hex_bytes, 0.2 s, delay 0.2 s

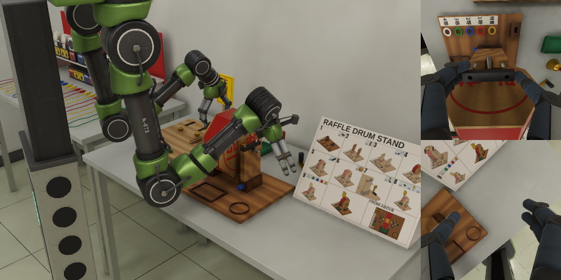R 198 662 1251, 36 93 4, 12 -1 -99, 101, tips 0 -60 145, 12 58 147, -12 58 147. L -1 671 1603, 0 100 0, 80 0 61, 75, tips 0 46 145, 12 -40 146, -12 -52 146. Base. Camera 905, -1 43 90, 100 3 0

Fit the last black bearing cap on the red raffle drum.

80080080080080080031580080080080080080080080080080180183D800800800869800800800800800800800800800800800800
